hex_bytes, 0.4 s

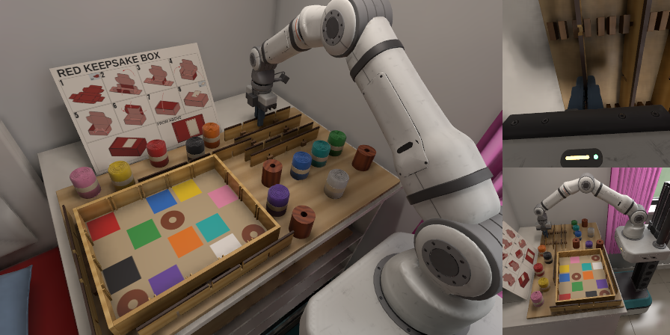R 55 547 824, 0 100 -1, 58 -1 -82, 4. Base. Camera 593, 3 68 73, 100 -5 0

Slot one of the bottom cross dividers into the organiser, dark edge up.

8008016FA8168047E7FFF800800800
